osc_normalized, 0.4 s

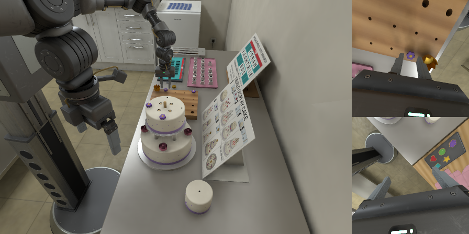R 431 -290 1213, 0 0 -100, 91 -42 0, 110. L 422 461 873, 0 0 -100, -99 -12 0, 34. Base. Camera 670 -595 1579, -13 74 -66, 98 17 0

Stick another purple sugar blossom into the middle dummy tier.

[0.000, 0.000, 0.000, 0.000, 0.000, 0.000, -1.00, -0.006, 0.003, -0.105, 0.000, 0.000, 0.000, 0.38, 0.000, 0.000, 0.000]
